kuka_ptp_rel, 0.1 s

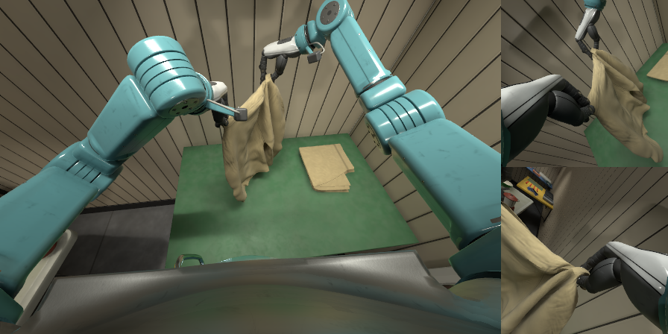R joints 74 15 -37 52 76 -73 -38, 631 -95 512, 11 21 -97, 49 84 24, 0, tips 20 41 123, 22 58 128, 3 48 125. L joints 62 17 -52 125 28 -112 59, 435 44 513, 18 -3 -98, -97 15 -18, 0, tips 24 -46 120, 22 -57 128, 5 -37 120. Torso joints 545. Base. Head -4 54. Camera 89 -5 792, 58 -4 -81, -7 -100 0

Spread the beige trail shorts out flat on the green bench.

R: PTP_REL {A1 0.02, A2 0.00, A3 0.01, A4 -0.06, A5 0.01, A6 0.00, A7 -0.04}
L: PTP_REL {A1 0.12, A2 0.04, A3 -0.11, A4 -0.04, A5 0.10, A6 0.06, A7 0.12}
